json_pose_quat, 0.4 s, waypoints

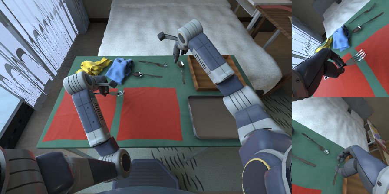R 633 -162 937, -1 0 -100, 99 -16 -1, 22, tips 15 28 124, 24 65 126, 6 65 125, -10 40 66, -22 39 60. L 461 204 866, 0 0 -100, -100 -1 0, 2, tips 14 -37 124, 23 -53 125, 6 -54 125, -10 -43 56, -22 -42 51. Base. Head 0 57. Camera 73 -1 1402, 56 0 -83, 0 -100 0
{"right": {"position": [0.633, -0.162, 0.937], "rotation": [0.001, -0.762, -0.647, 0.005], "gripper": 0.022, "thumb": [0.015, 0.028, 0.124], "index": [0.024, 0.065, 0.126], "middle": [0.006, 0.065, 0.125], "ring": [-0.010, 0.040, 0.066], "little": [-0.022, 0.039, 0.060]}, "left": {"position": [0.461, 0.204, 0.866], "rotation": [0.002, -0.710, 0.704, 0.001], "gripper": 0.002, "thumb": [0.014, -0.037, 0.124], "index": [0.023, -0.053, 0.125], "middle": [0.006, -0.054, 0.125], "ring": [-0.010, -0.043, 0.056], "little": [-0.022, -0.042, 0.051]}, "base": [0.000, 0.000, 0.000], "head": [-0.001, 0.999]}

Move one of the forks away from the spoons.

{"right": {"position": [0.704, -0.087, 0.904], "rotation": [-0.002, -0.782, -0.623, -0.001], "middle": [0.006, 0.066, 0.126], "ring": [-0.010, 0.040, 0.067], "little": [-0.021, 0.038, 0.060]}, "left": {"position": [0.452, 0.276, 0.853], "rotation": [0.001, -0.710, 0.704, 0.001], "gripper": 0.000, "thumb": [0.015, -0.050, 0.120], "index": [0.022, -0.047, 0.123], "middle": [0.006, -0.047, 0.122], "ring": [-0.010, -0.044, 0.055]}}
